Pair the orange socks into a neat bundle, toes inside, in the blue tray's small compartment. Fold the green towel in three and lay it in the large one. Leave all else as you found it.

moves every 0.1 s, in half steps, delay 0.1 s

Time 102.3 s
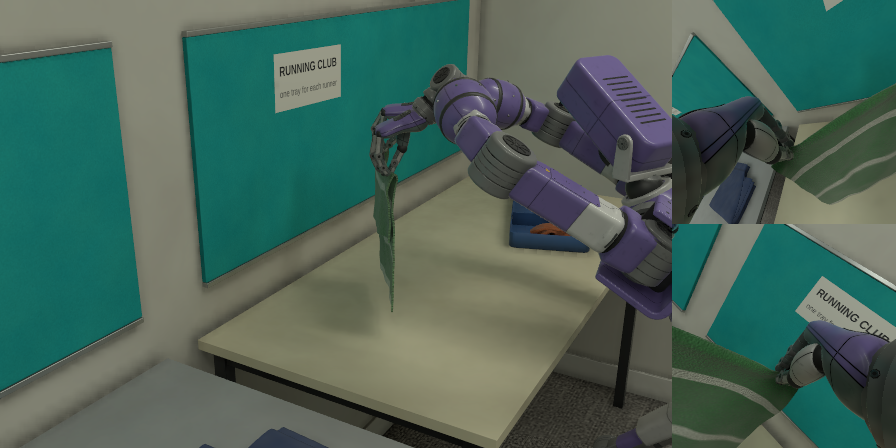C520 R523609693455589507412454515000t513538625i520552626m504552626r488546622e633602709 L525609643485599500599515506000t514463626i522448626m504448626r487454622e573588575

R442502568501478504500 L505500574499466496500
R461504545501484504500 L504500548500478498500
R484504520 L501502520
hold
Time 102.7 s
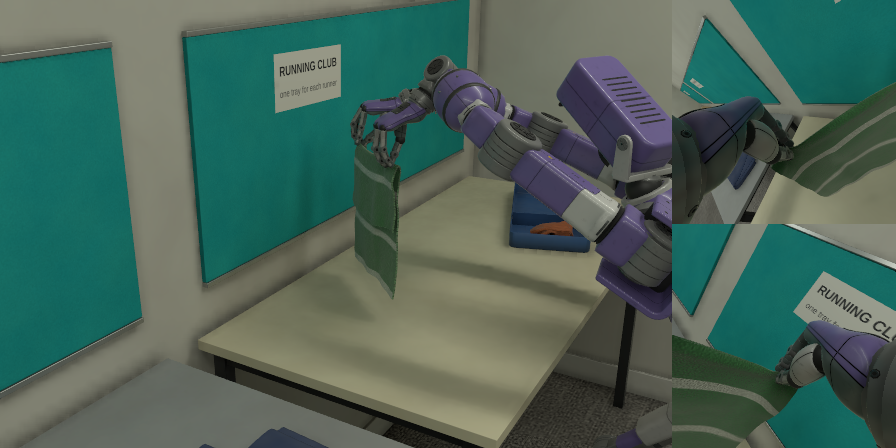C520 R512609706453588499412453500000t513538625i520552626m504552626r488546622e624606703 L526609658489599496595511529000t514463626i522448626m504448626r487454622e582590601

hold
hold
L500498500500500500500
R498500502 L500498498
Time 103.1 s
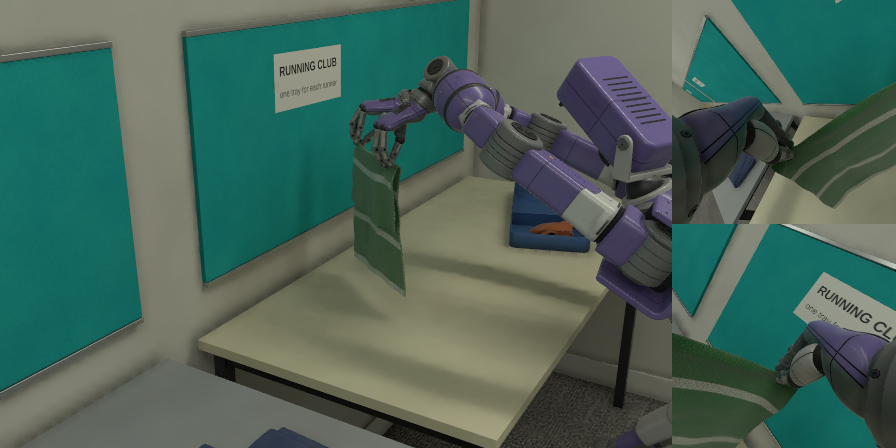C520 R512609706452588500412452500000t513538625i520552626m504552626r488546622e625607703 L526609658489599496595512529000t514463626i522448626m504448626r487454622e582590601

hold
L500500498
hold
hold
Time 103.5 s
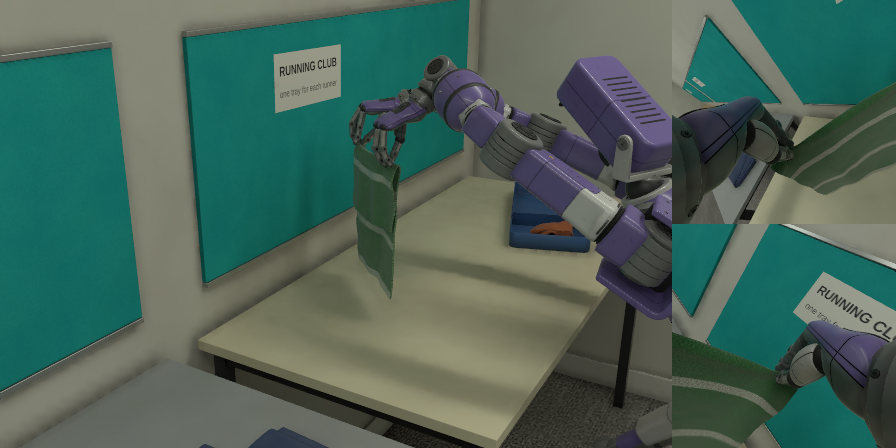C520 R512609706452588500412452500000t513538625i520552626m504552626r488546622e624606703 L526609658489599496595512529000t514463626i522448626m504448626r487454622e582590601

hold
hold
hold
hold
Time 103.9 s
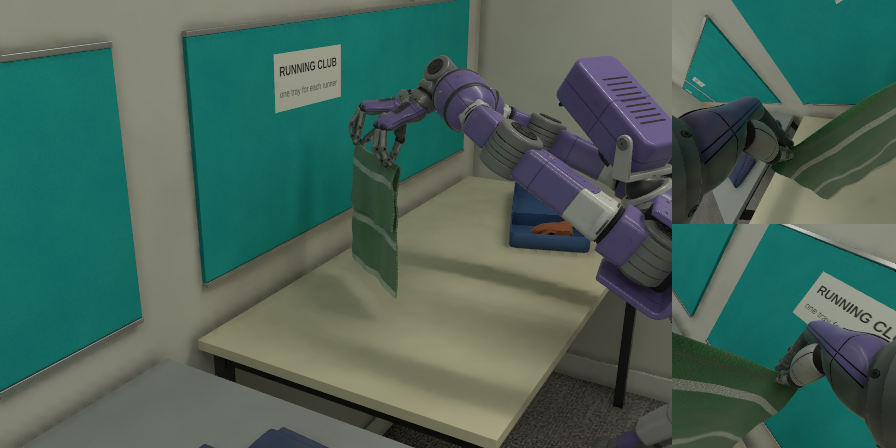C520 R512609706452588500412452500000t513538625i520552626m504552626r488546622e624606703 L526609658489599496595512529000t514463626i522448626m504448626r487454622e582590601

B500499499
B500497498
B500495497
B501492495
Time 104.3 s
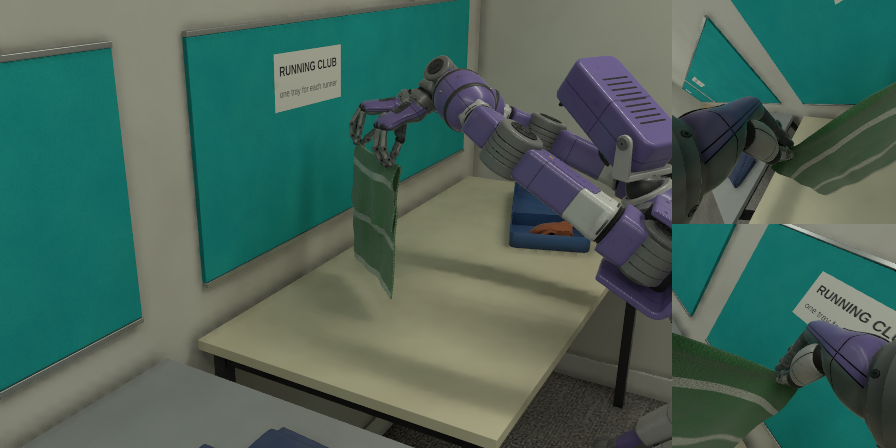C520 R512609706452588500412452500000t513538625i520552626m504552626r488546622e625606703 L526609659489599496595512529000t514463626i522448626m504448626r487454622e582590602

B501489493
B502485491
B502483489
B502480487
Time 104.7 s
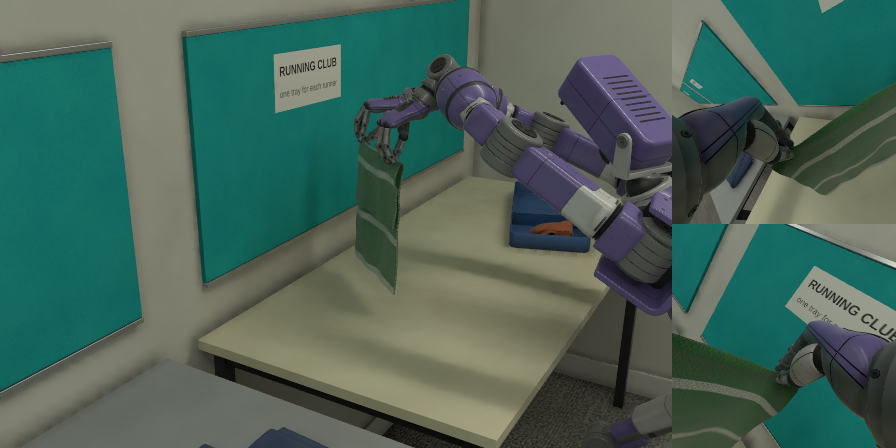C520 R515609713452588501412452502000t513538625i520552626m504552626r488546622e628606708 L529609666489599497595512527000t514463626i522448626m504448626r487454622e584590607

B502478486
B503476484
B503473482
B503471481
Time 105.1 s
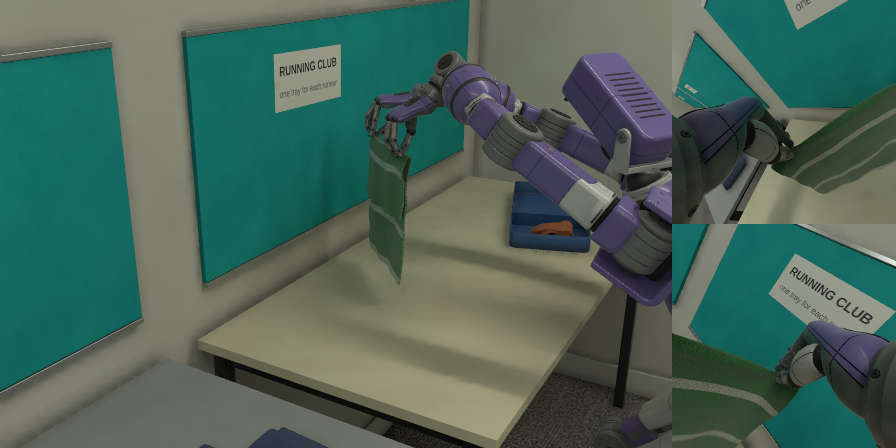C520 R525609731452588503412452506000t513538625i520552626m504552626r488546622e638606722 L536609682489599497597512523000t514463626i522448626m504448626r487454622e588590624

B503469480
B503467479
B503465478
B504464477
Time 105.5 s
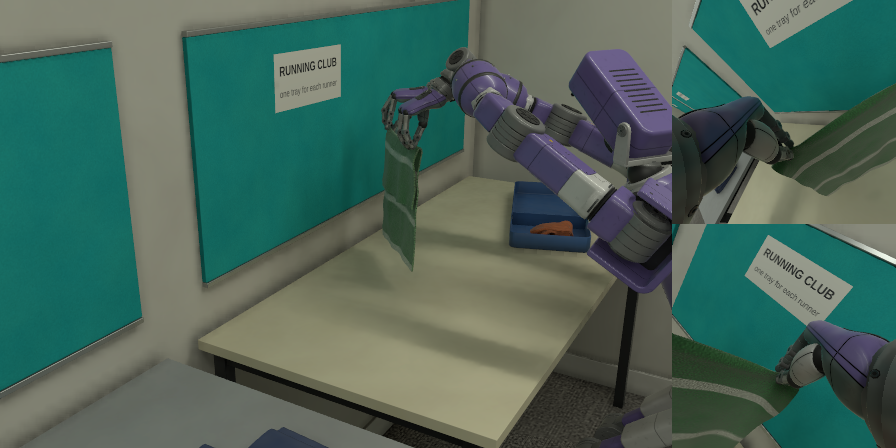C520 R535609750452588506413452510000t513538625i520552626m504552626r488546622e647606733 L544609700488599498598512518000t514463626i522448626m504448626r487454622e593590637

B504463476
B504461475
B503461475
B504460474
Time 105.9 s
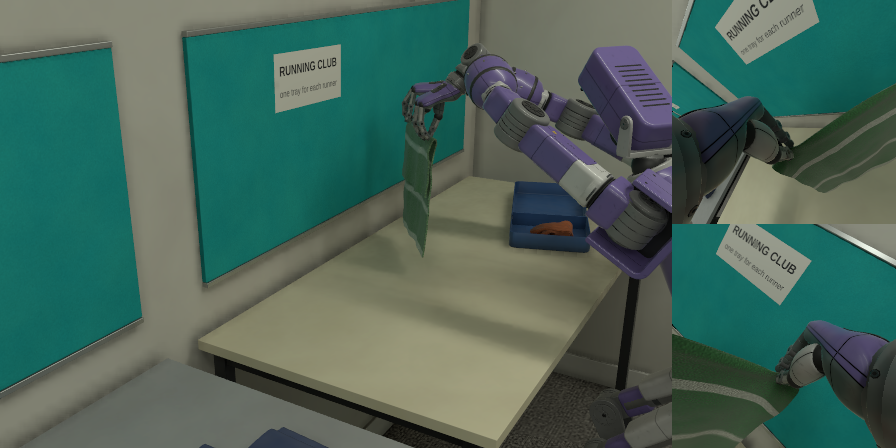C520 R551609774453588509414452516000t513538625i520552626m504552626r488546622e662607750 L557609724488599499599512511000t514463626i522448626m504448626r487454622e601590658

B504459473
B504458472
B504458473
B504458473
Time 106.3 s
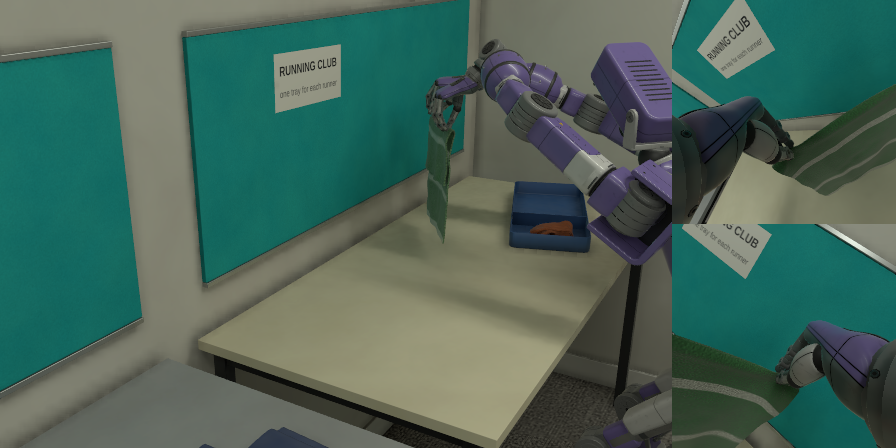C520 R571609799454588512415452523000t512538625i520552626m504552626r488546622e679607767 L572609749488599499599512503000t514463626i522448626m504448626r487454622e612590680

B504458473
B504459473
B504459474
B504461475
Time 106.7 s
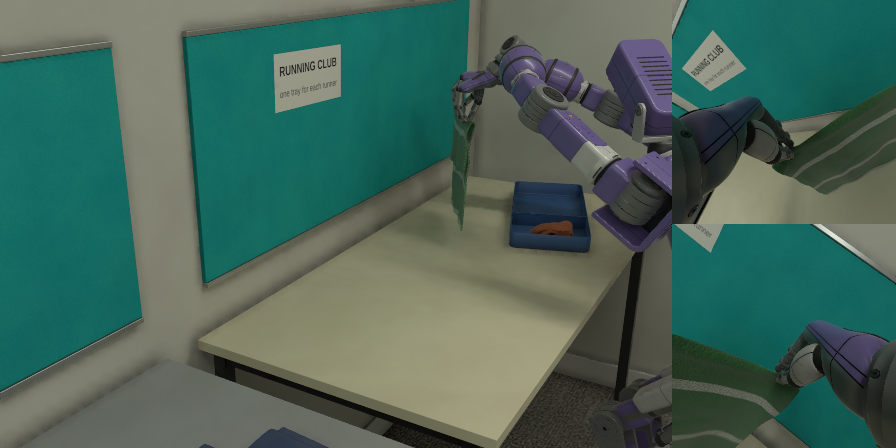C520 R593609823455588516417452530000t512538625i520552626m504552626r488546622e698607782 L591609774488599500599512496000t514463626i522448626m504448626r487454622e624590701

B503461475
B503462475
B504464476
B504466478
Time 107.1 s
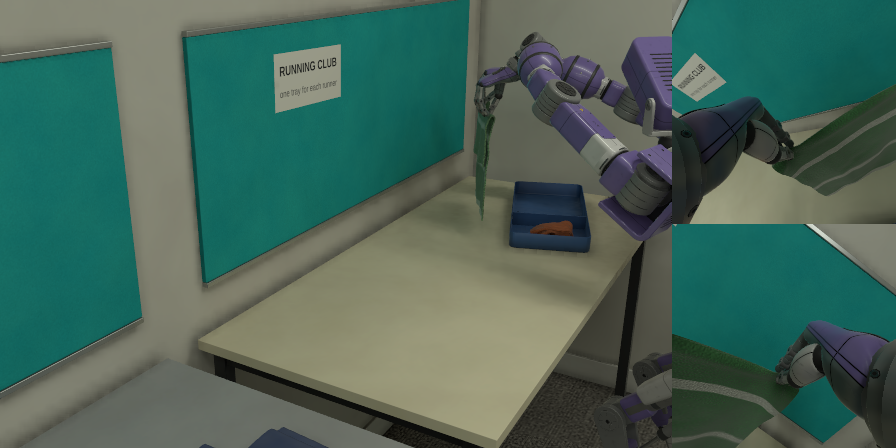C520 R618609847456588520420452536000t512538625i520552626m504553626r488546622e722607799 L612609797488599501598512487000t514463626i522448626m504448626r487454622e641590724

B503468479
B503470481
B503471481
B503473483
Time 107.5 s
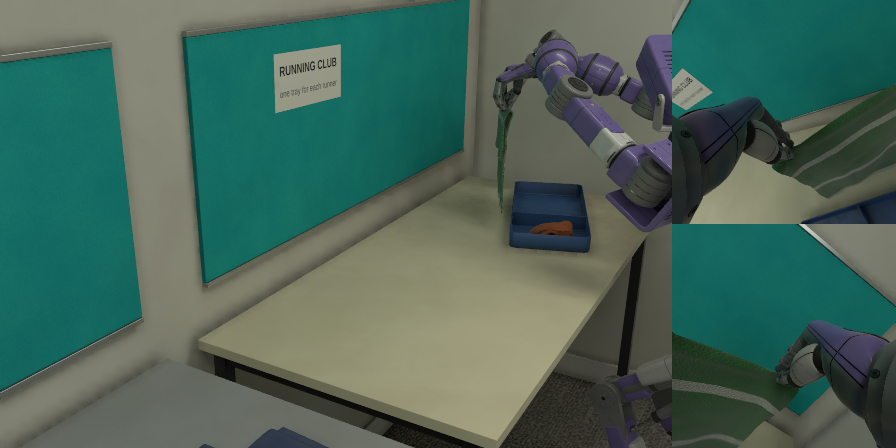C520 R637609862457588522422452541000t512538625i520552626m504553626r488546622e737607808 L628609813488599502598512482000t515463626i522448626m504448626r487454622e652590738

B502476484
B502478486
B502481488
B502483490
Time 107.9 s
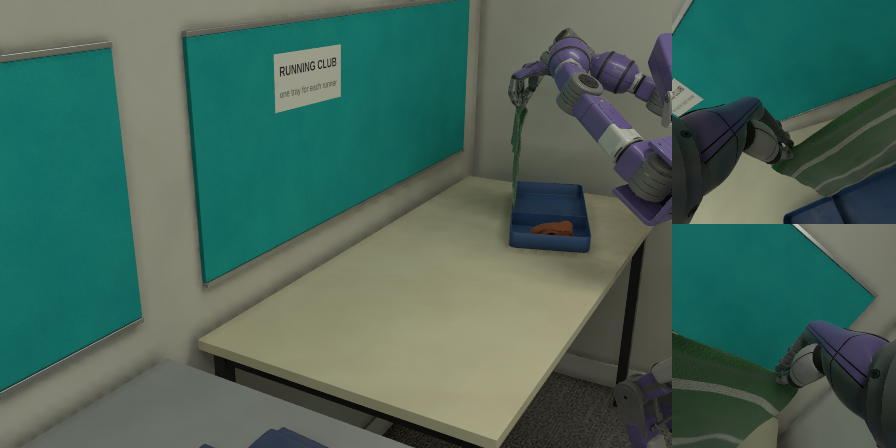C520 R651609872458588524424452544000t512538625i520552626m504553626r488546622e747607813 L639609823488599502597512478000t515463626i522448626m504448626r487454622e659590746

B502486491
B501490493
B501493495
B501495497
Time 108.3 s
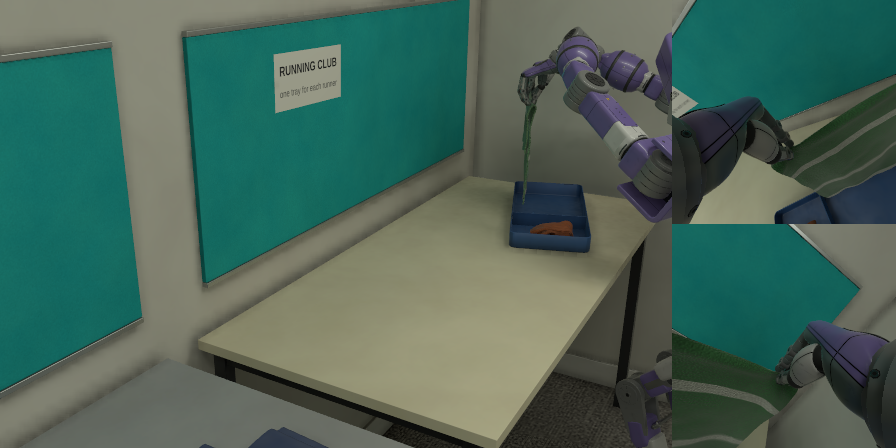C520 R661609879459588525425452546000t512538625i520552626m504553626r488546622e755607817 L648609831488599503596512475000t515463626i522448626m504448626r487454622e666590753

hold
hold
hold
hold
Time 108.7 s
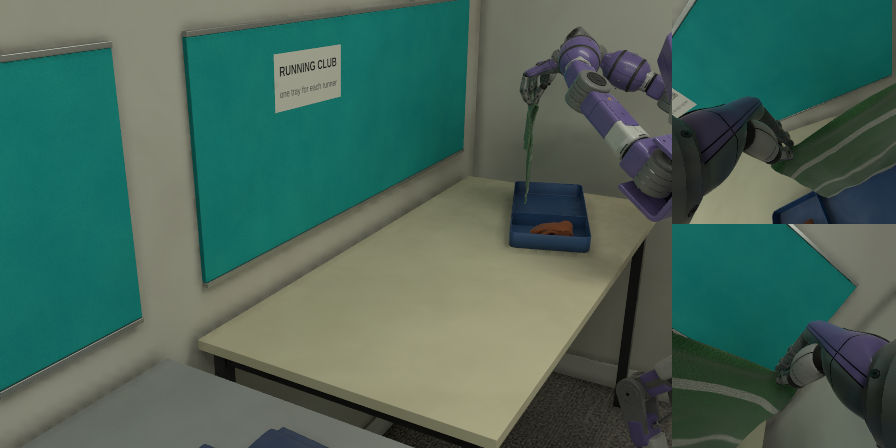C520 R662609880459588525426452546000t512538625i520552626m504553626r488546622e756607817 L649609832488599503596512475000t515463626i522448626m504448626r487454622e666590753

hold
hold
hold
hold
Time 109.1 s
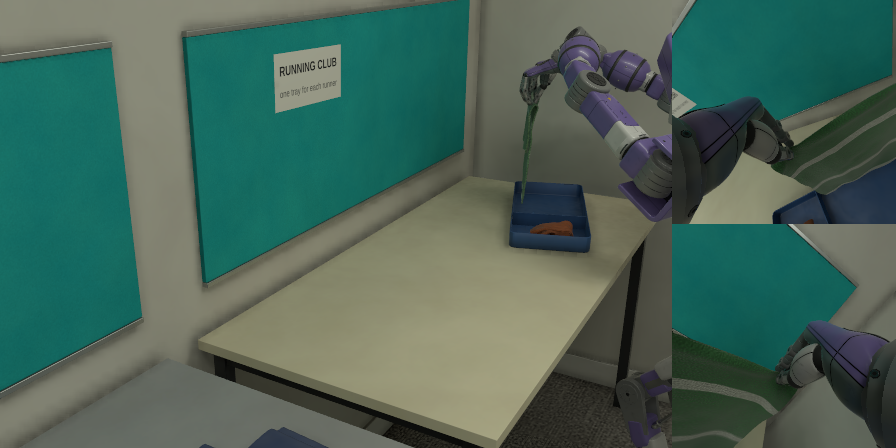C520 R662609880459588525426452546000t512538625i520552626m504553626r488546622e756607817 L649609831489599503596512475000t515463626i522448626m504448626r487454622e666590753

R500500500 L500500500
hold
hold
hold
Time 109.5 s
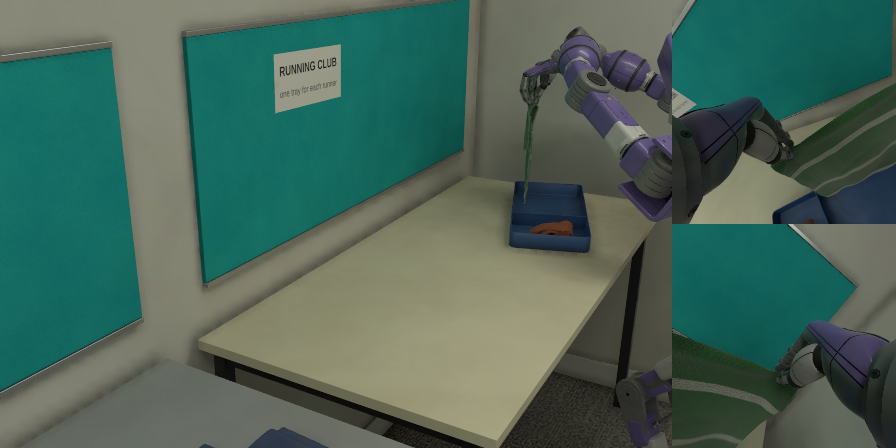C520 R662609880459588525426452546000t512538625i520552626m504553626r488546622e756607817 L649609832489599503596512475000t515463626i522448626m504448626r487454622e666590753

hold
hold
hold
hold
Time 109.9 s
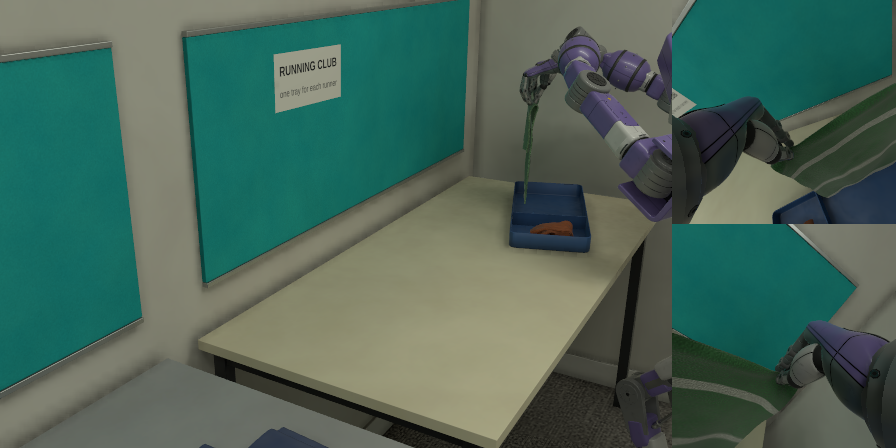C520 R662609880459588525426452546000t512538625i520552626m504553626r488546622e756607817 L649609832489599503596512475000t515463626i522448626m504448626r487454622e666590753

hold
hold
hold
hold
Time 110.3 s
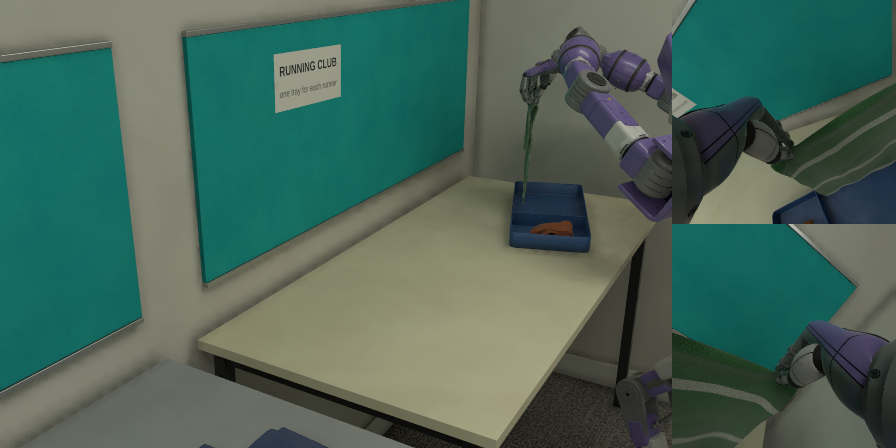C520 R662609880459588525426452546000t512538625i520552626m504553626r488546622e756607817 L649609832489599503596512475000t515463626i522448626m504448626r487454622e666590753

hold
hold
hold
R483500492500498500500 L487500490500498500500
R470504484 L475504481500496500500
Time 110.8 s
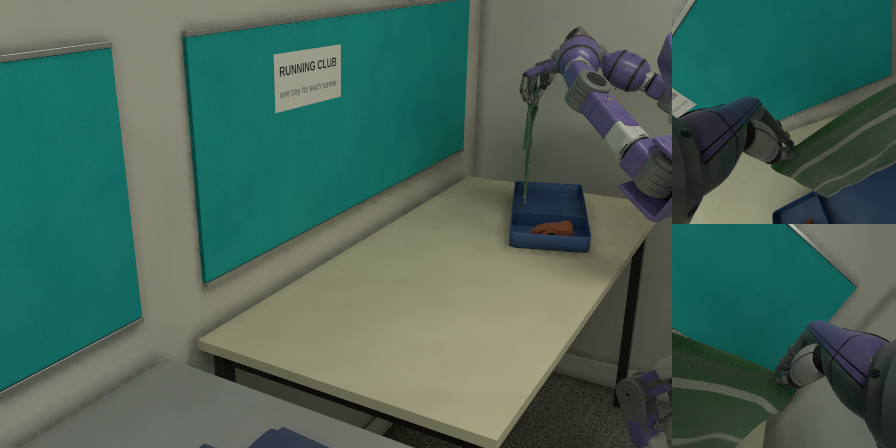C520 R662609879459588525426452546000t512538625i520552626m504553626r488546622e755606817 L649609831489599503596512475000t515463626i522448626m504448626r487454622e665590753

R484530482500498500500 L487530479
R513560488 L514560486
R543576492500498500500 L541574491
R555574491500496500500 L553574489500500500500e478522499
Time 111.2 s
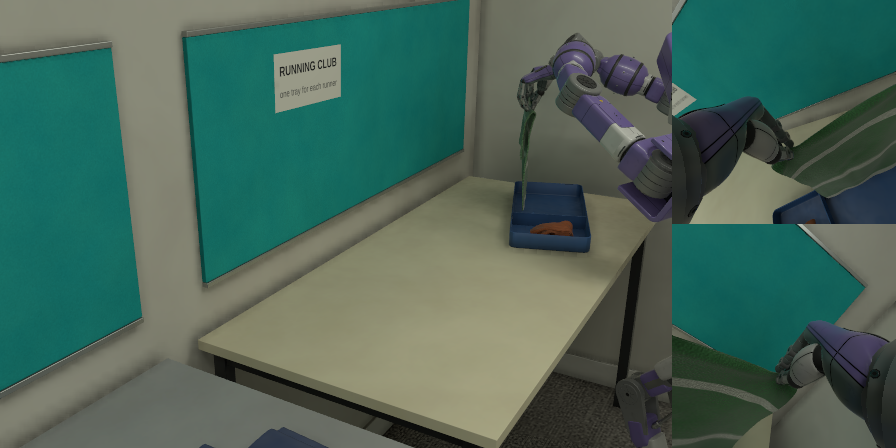C520 R660617876459588525425452545000t512538625i520552626m504553626r488546622e762612820 L648617828488599503596512476000t515463626i522448626m504448626r487454622e657593750

R563572486498494498500e588536513 L560570482
R564572482498494496500e586532507 L564568480500500502500e499510506
R566570484498494496500e581532502 L564568484e507506509
R567572485e578534498 L564570484e512508513
